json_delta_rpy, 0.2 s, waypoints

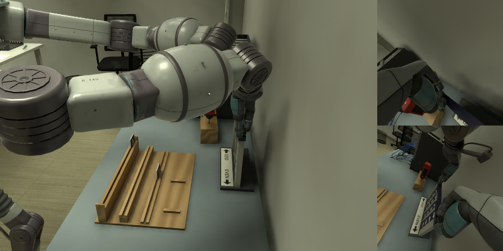R 897 64 1012, 0 0 -100, 27 96 0, 23, tips 21 35 154, 29 79 155, 6 79 155. L 905 284 1011, 1 -1 -100, -51 -86 0, 24, tips 21 -36 153, 30 -80 155, 6 -80 154. Base. Camera 808 -720 1433, -7 88 -47, 100 8 0

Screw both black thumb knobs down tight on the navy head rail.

{"right": {"position": {"x": 0.1, "y": 1.4, "z": 0.0}, "rotation": {"roll": 0.0, "pitch": 0.0, "yaw": 6.0}, "grip": 0.16, "thumb": {"thumb_x": -0.1, "thumb_y": 2.6, "thumb_z": 0.2}, "index": {"index_x": 0.0, "index_y": -1.0, "index_z": 0.0}, "middle": {"middle_x": 0.0, "middle_y": -1.0, "middle_z": 0.0}}, "left": {"position": {"x": -0.2, "y": 0.3, "z": 0.0}, "rotation": {"roll": 0.8, "pitch": 0.6, "yaw": 6.0}, "grip": 0.14, "thumb": {"thumb_x": 0.5, "thumb_y": -2.4, "thumb_z": 0.0}, "index": {"index_x": 0.0, "index_y": 5.0, "index_z": 0.0}, "middle": {"middle_x": 0.0, "middle_y": 5.0, "middle_z": 0.0}}, "base": {"forward": 0.2, "left": 0.0, "turn_left": 0.0}}
